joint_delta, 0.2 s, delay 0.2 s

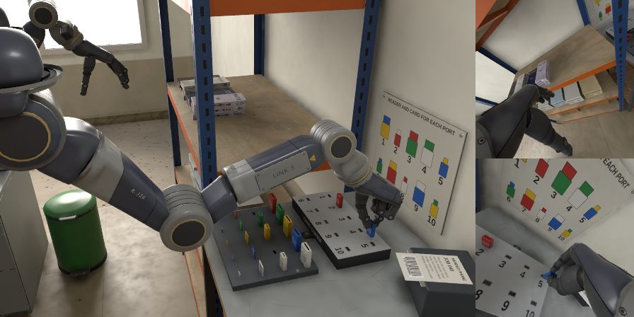R joints 5 48 10 60 -11 -69 5, 676 -324 74, 1 -1 -100, 94 -34 1, 0, tips 15 36 124, 17 55 125, 7 45 62, -10 43 55, -22 42 50. L joints -87 -60 135 130 76 -107 15, 327 354 259, 0 0 -100, -100 0 0, 96, tips 15 12 123, 21 -106 124, 4 -106 125, -13 -107 122, -28 -104 102. Torso joints 635. Base. Camera 66 -790 583, 46 77 -44, 85 -52 -2

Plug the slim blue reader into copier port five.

R505501500467499538502500t501510496i502489496m500500500r500499500l500500500 B500500500
